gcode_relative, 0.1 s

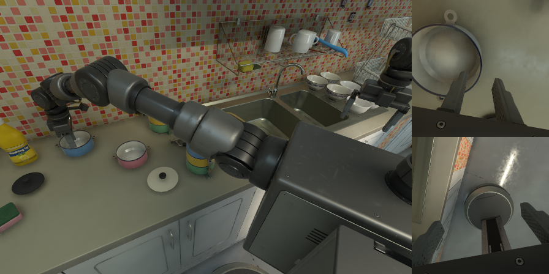R 457 -7 322, 0 0 -100, 0 -100 0, 110. L 7 914 89, 0 0 -100, -53 -85 0, 36. Base. Camera -256 186 678, 67 34 -66, 51 -86 7

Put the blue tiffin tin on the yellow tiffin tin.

T2 G91 G1 X-0.2 Y0.1 Z-9.6
